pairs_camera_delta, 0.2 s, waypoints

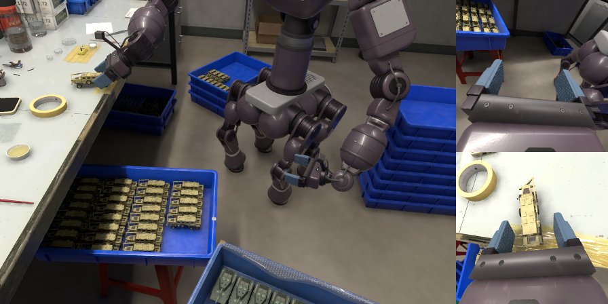R -426 -250 1103, -84 51 20, -23 -65 73, 72. L 235 58 1194, -89 -24 40, 45 -62 64, 94. Camera 1369, 7 -75 -65

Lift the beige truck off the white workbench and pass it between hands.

R: position x=-1 y=+1 z=+0 rotation rx=+0.0 ry=+0.1 rz=+0.0 grip=-40 | L: position x=+0 y=+0 z=+0
